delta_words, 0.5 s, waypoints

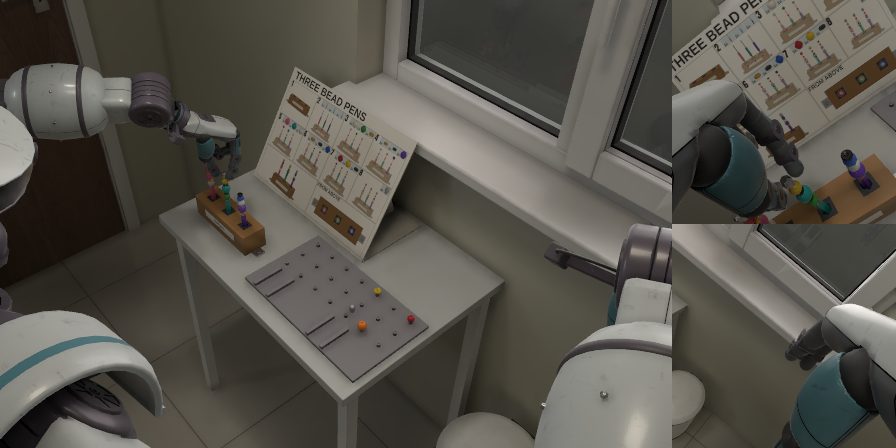R 346 648 507, -1 100 -1, 64 1 77, 119, tips 21 -14 152, 30 130 154, 6 130 155. L -251 933 1211, 3 100 3, -80 4 -59, 0, tips 8 -47 153, 36 -68 155, 9 -55 88. Base. Camera 1823, 0 67 74, 100 0 0

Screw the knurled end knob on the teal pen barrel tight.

R near 1 L right 0t515498498i489503498m500500500 B500500500
